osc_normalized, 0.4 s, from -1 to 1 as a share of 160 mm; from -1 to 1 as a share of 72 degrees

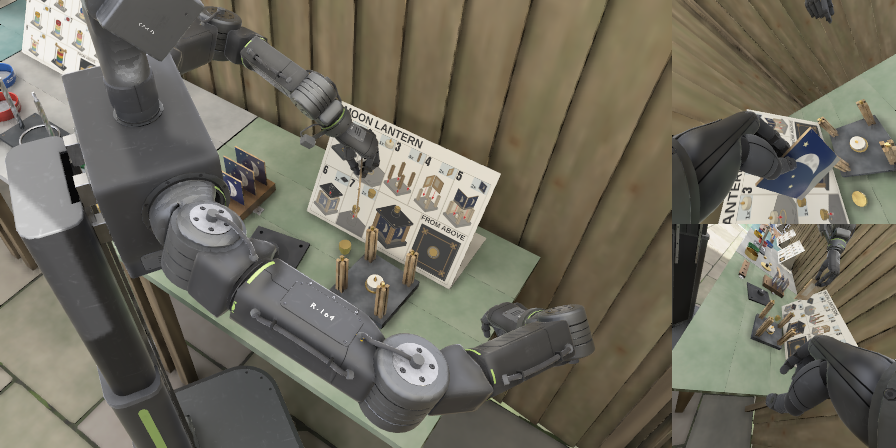R 504 -362 1054, 0 0 -100, -3 100 0, 18, tips 12 17 105, 13 61 105, 5 36 62, -8 33 55, -18 33 50. L 456 79 1093, 5 3 -100, -78 63 -2, 0, tips 13 -33 104, 17 -45 106, 3 -44 104, -11 -42 102, -23 -41 92. Base. Camera 18 -743 2020, 27 59 -76, 91 -41 1

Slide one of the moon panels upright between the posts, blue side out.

[0.000, 0.000, 0.000, 0.000, 0.000, 0.000, 0.54, 0.000, 0.000, 0.000, 0.000, 0.000, 0.000, 0.000, 0.000, 0.000, 0.000, 0.000, 0.000, 0.000, 0.000, 0.000, -0.166, -0.226, -0.185, 0.009, -0.008, -0.113, 0.99, 0.000, 0.000, 0.000, 0.000, 0.000, 0.000, 0.000, 0.000, 0.000, 0.000, 0.000, 0.000, 0.000, 0.000, 0.000, -0.001, -0.001, 0.001]
